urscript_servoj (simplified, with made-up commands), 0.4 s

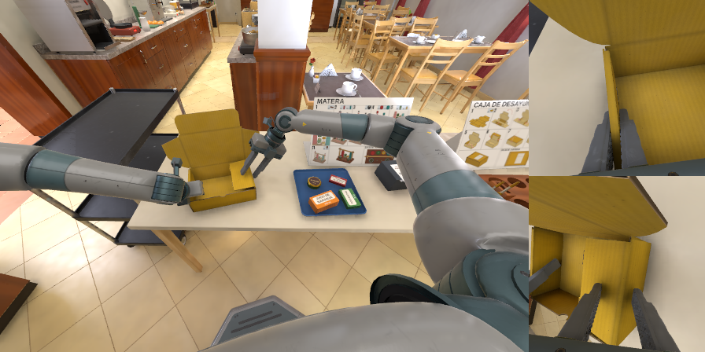R joints 77 41 -85 99 -82 60 -126, 618 -93 80, 1 54 -84, -3 -84 -54, 46. L joints 96 30 -126 122 37 -67 110, 618 141 28, 57 -1 -82, -2 -100 -1, 9. Torso joints 643. Base. Head -15 48. Camera 132 -21 606, 64 -18 -74, -27 -96 0
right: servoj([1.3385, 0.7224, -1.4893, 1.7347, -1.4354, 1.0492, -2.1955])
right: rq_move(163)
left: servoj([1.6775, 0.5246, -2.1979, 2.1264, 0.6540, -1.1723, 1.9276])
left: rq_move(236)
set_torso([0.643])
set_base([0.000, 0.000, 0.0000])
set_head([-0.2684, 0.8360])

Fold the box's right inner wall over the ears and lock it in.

right: servoj([1.4708, 0.5404, -1.6415, 1.7013, -1.6080, 1.2887, -1.9560])
right: rq_move(184)
left: servoj([1.6785, 0.5251, -2.1968, 2.1268, 0.6546, -1.1689, 1.9258])
left: rq_move(241)
set_head([-0.2660, 0.8360])
